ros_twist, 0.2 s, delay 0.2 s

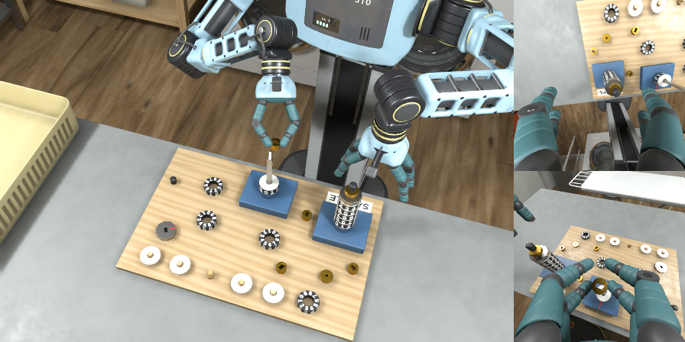R 451 -15 237, 66 33 -67, 44 -90 -1, 14, tips 19 -15 131, 19 15 131, -19 18 132, -19 -18 132. L 469 203 263, 0 0 -100, 0 -100 0, 112, tips 19 66 131, 19 -66 131, -19 -66 131, -19 66 131. Camera 1116 266 1111, -53 -26 -81, -44 90 0

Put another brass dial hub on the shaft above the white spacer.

right_twist: {linear: {x: 0.000, y: -0.002, z: -0.017}, angular: {x: 0.00, y: 0.00, z: 0.00}}
right_gripper: {position: 0.012}
right_thumb: {thumb_x: 0.000, thumb_y: 0.000, thumb_z: 0.000}
right_index: {index_x: 0.000, index_y: 0.000, index_z: 0.000}
right_middle: {middle_x: 0.000, middle_y: -0.005, middle_z: 0.001}
right_ring: {ring_x: 0.000, ring_y: 0.008, ring_z: -0.008}
left_twist: {linear: {x: 0.000, y: 0.002, z: -0.001}, angular: {x: 0.00, y: 0.00, z: 0.00}}
left_gripper: {position: 0.112}
left_thumb: {thumb_x: 0.000, thumb_y: 0.000, thumb_z: 0.000}
left_index: {index_x: 0.000, index_y: 0.000, index_z: 0.000}
left_middle: {middle_x: 0.000, middle_y: 0.000, middle_z: 0.000}
left_ring: {ring_x: 0.000, ring_y: 0.000, ring_z: 0.000}
